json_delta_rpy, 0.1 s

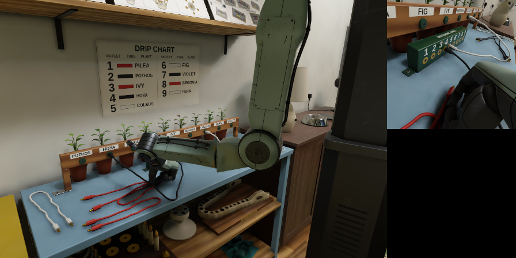R 514 -53 788, 34 -1 -94, -3 -100 0, 0, tips 22 43 129, 25 65 131, 8 52 89, -14 49 80. Base. Camera -109 573 1263, 56 -78 -28, -81 -59 1

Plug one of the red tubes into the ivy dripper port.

{"arm": {"position": {"x": 1.4, "y": 0.1, "z": -3.3}, "thumb": {"thumb_x": 0.0, "thumb_y": 2.0, "thumb_z": 0.1}}}
